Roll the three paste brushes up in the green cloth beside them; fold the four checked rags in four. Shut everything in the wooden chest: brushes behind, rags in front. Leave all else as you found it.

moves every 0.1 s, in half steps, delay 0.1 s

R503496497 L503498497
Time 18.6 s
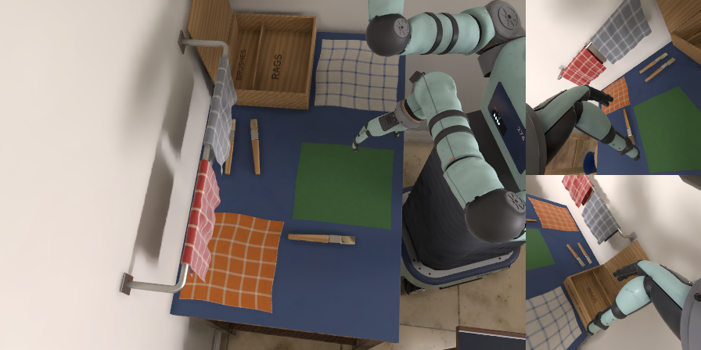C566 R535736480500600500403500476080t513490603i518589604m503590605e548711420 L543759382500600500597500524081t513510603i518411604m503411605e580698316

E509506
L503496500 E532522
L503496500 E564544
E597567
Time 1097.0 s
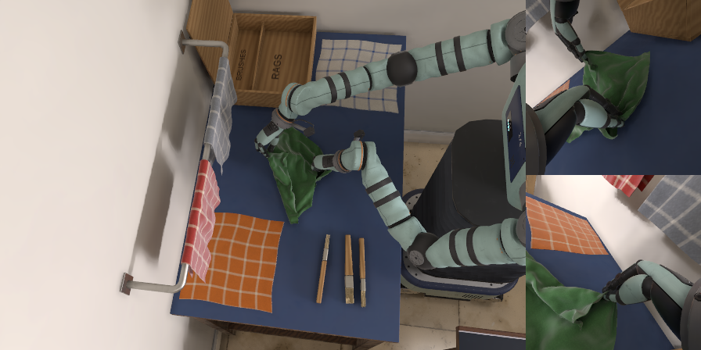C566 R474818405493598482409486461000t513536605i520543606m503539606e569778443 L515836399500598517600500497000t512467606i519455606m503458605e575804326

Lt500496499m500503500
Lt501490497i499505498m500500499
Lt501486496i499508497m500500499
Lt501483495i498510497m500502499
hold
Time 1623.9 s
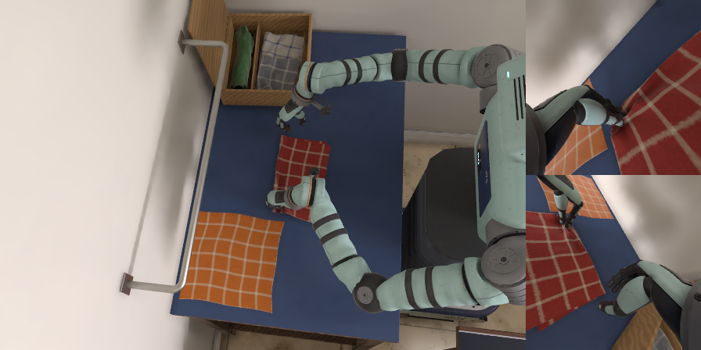C566 R495815425518598501405517474026t512520605i518559605m504558605e572795458 L482835370501600503599500488000t513465606i520457606m504457606e539788299

L498496500
L500498500
hold
hold
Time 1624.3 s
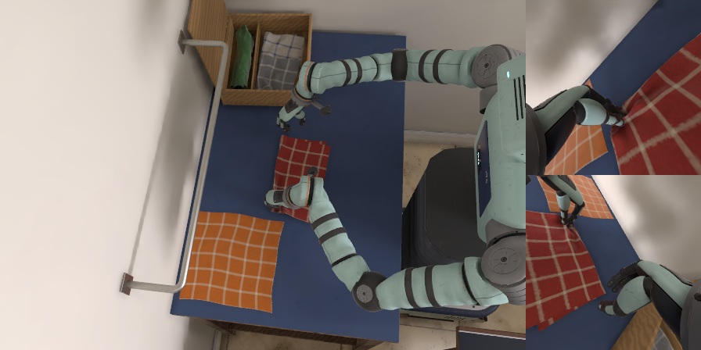C566 R495815425518598501405517474026t512520605i518559605m504558605e572795458 L481835371501600504599500488000t513465606i520457606m504457606e539788299

hold
Lt501486496i497508497m500504498
L500496500t500498498i498499499m500496499
Lt500512500i498488500m500488499
Lt501514499i498489499m500487499
Lt501517499i499485499m500487500
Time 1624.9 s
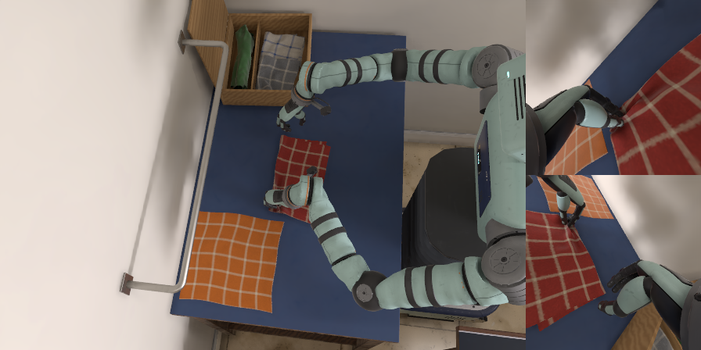C566 R495815425518598501405517474026t512520605i518559605m504558605e572795458 L481835371501600503599500488006t513469605i518451606m503450605e539788300

Lt500510499i500491500m500493500
Li500496500
Lt500501500
hold
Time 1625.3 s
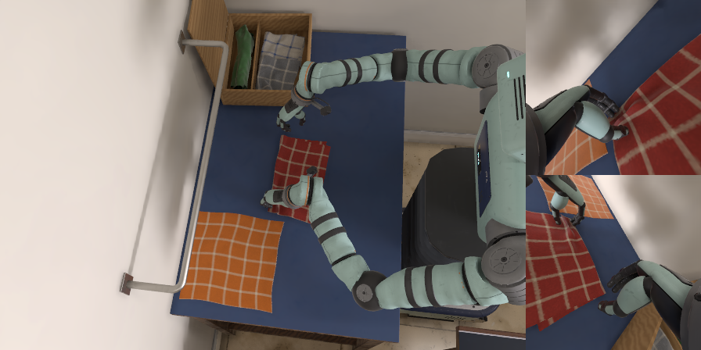C566 R495815425518598501405517474026t512520605i518559605m504558605e572795458 L481835371501600504599500488028t513481605i518440605m503441605e539788300

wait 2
L500496498
L498496498
L498496498
L498496500
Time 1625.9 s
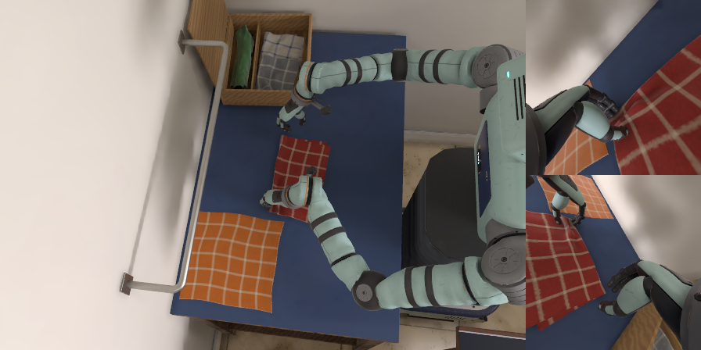C566 R495815425518598501405517474026t512520605i518559605m504558605e572795458 L480835371501600503599500488028t513481605i518440605m503441605e538788300

L498494500
L496494499
L496492499
L496490501
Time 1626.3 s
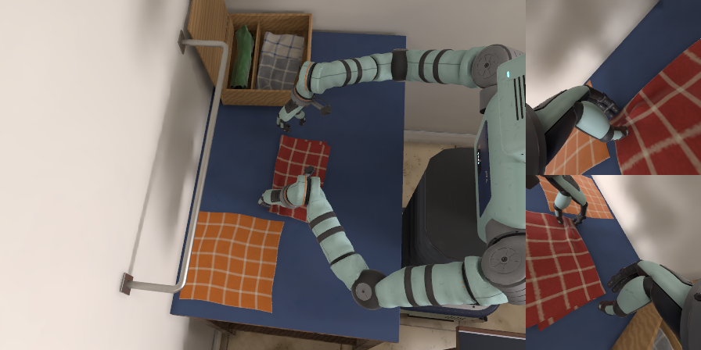C566 R495815425518598501405517474026t512520605i518559605m504558605e572795458 L479834371501600504599500488028t513481605i518440605m503441605e538787301

L496488499
L498484498
L498478498
L497474494500502502500e491484495
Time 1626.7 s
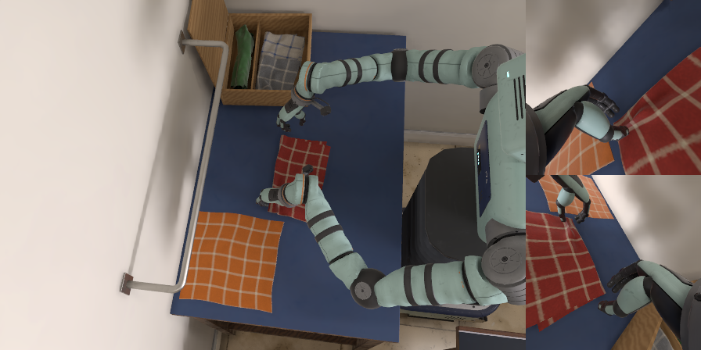C566 R495815425518598501405517474026t512520605i518559605m504558605e572795458 L477831371501600504599500488028t513481605i518440605m503441605e537786301

L500472488500504502500e490484487
L503470479500508502500
L508468467498512502500
R502496498 L512468454498516502500
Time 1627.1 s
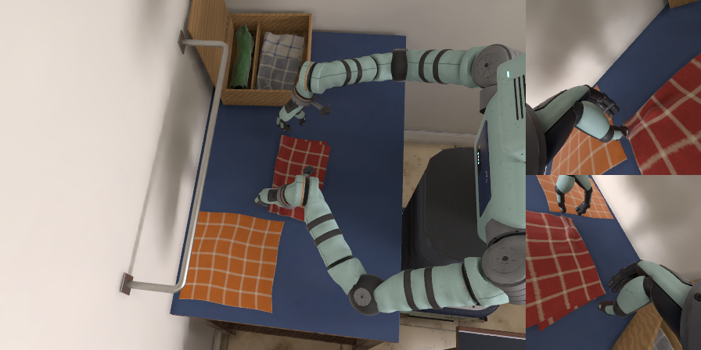C566 R495815425518598501405517474026t512520605i518559605m504558605e572795458 L478825367499600503598501482028t513481605i518441605m503440605e536783294

L513468446501520504500
L515468442501522504500
L514466440499524504500
L515468442499524504500
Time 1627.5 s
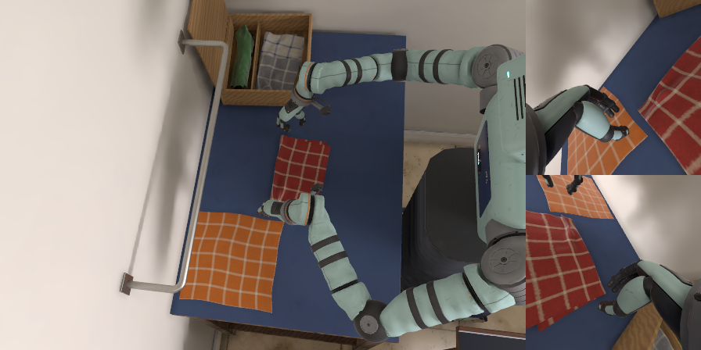C566 R495815425518598501405517474026t512520605i518559605m504558605e572795458 L481818353495600503593505464028t513481605i518441605m503440605e538780278

L517470443501522504500
L523474443501522504500
L529476442501522504500
L533480443502522504500
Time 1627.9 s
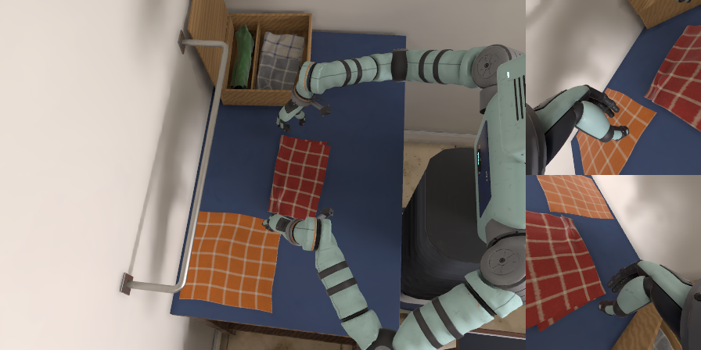C566 R495815425518598501405517474026t512520605i518559605m504558605e572795458 L485813342492600504586509451028t513481605i518441605m503440605e544776263

L535482443504522503500
L535484445504520503500
L534484449502518502500
L527488460502516502500
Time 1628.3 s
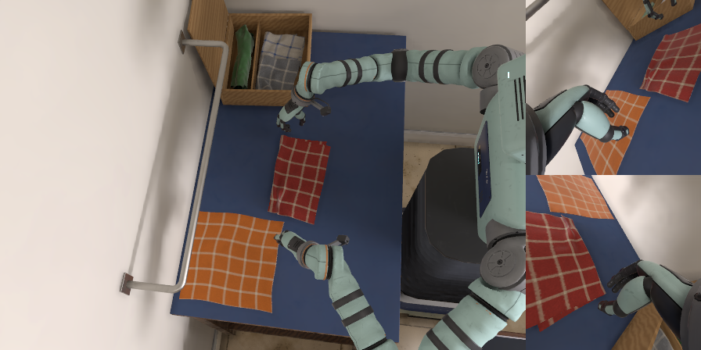C566 R495815424518598501405517474026t512520605i518559605m504558605e572795458 L493810330490599508577513438028t513481605i518441605m503440605e553771249

L518490471502512502500
L512494484
L505496493500502500500
hold
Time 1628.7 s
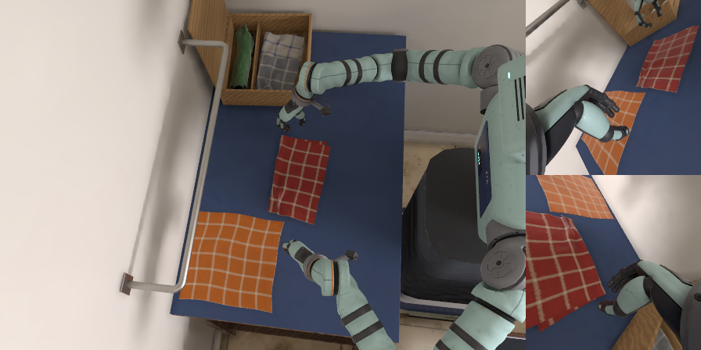C566 R495815424518598501405517474026t512520605i518559605m504558605e572795458 L495809326489599509574514434028t513481605i518441605m503440605e557768244

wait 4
L502496502
hold
L504498501
hold
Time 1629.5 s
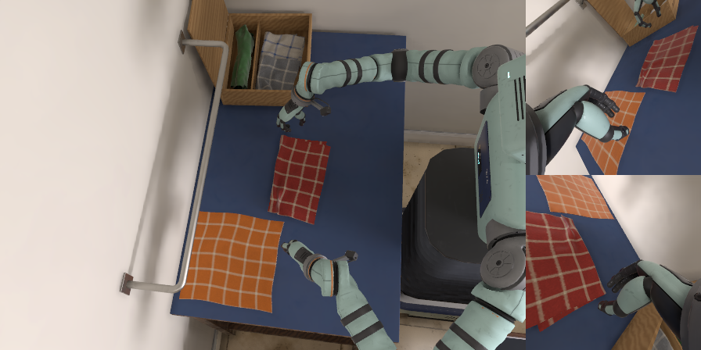C566 R495815424518598501405517474026t512520605i518559605m504558605e572795458 L495809326490599509574514434028t513481605i518441605m503440605e557768244

hold
R501498496500496500500t500498500i500502500m500502500
R503498490500490502500t500493500i500508500m500508500
R504500481501482504500t500487500i500513500m500513500
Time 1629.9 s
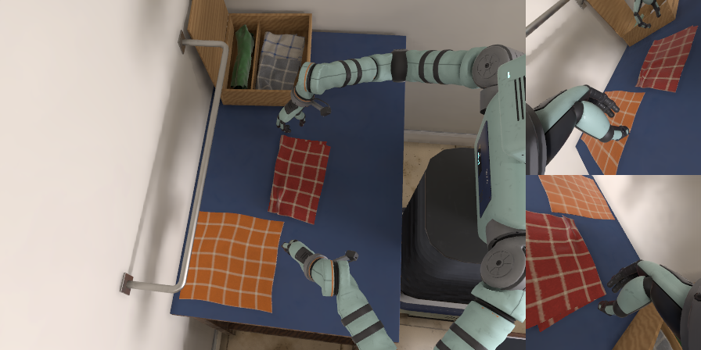C566 R495815423517598502406517471031t512518605i518561606m504561605e572795457 L495809326490599509574514434028t513481605i518441605m503440605e557768244

R505502475499476504500t500483500i500516500m500517500
R504502471499472504500t500486500i500513500m500513500
R504502469499472504500
R504502469499470504500e491508481
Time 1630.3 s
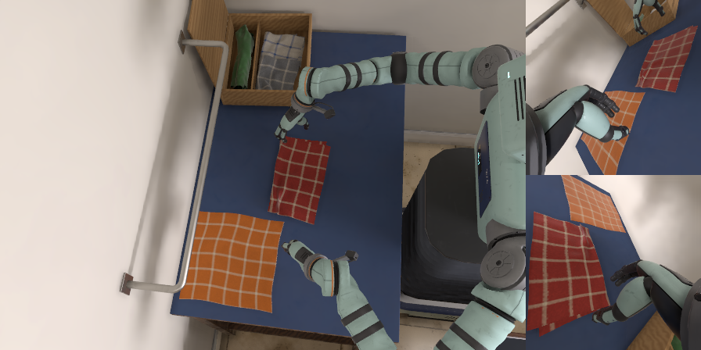C566 R495816417514599504413514453064t512501605i518578606m504578606e571796455 L495809326490599509574514434028t513481605i518441605m503440605e557768244

R504502467497470504500
R504502467497470504500
R504502469499470504500
R504502469499470504500
